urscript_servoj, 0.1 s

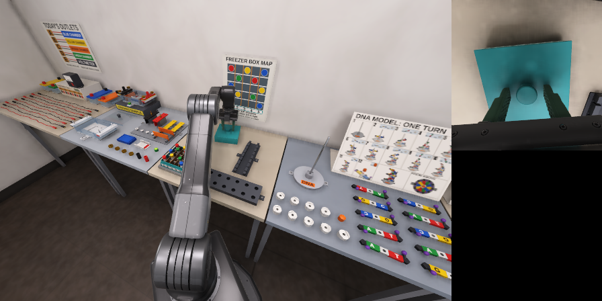R joints 29 69 27 0 84 8, 673 -417 861, 0 0 -100, -60 -80 0, 52. Torso joints 395. Base. Camera -91 -38 1443, 67 -32 -67, -43 -90 0
servoj([0.5087, 1.2063, 0.4728, -0.0005, 1.4619, 0.1376])
rq_move(135)
set_torso([0.395])
set_base([0.000, 0.000, 0.0000])

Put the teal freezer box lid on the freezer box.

servoj([0.5078, 1.2065, 0.4832, -0.0005, 1.4507, 0.1383])
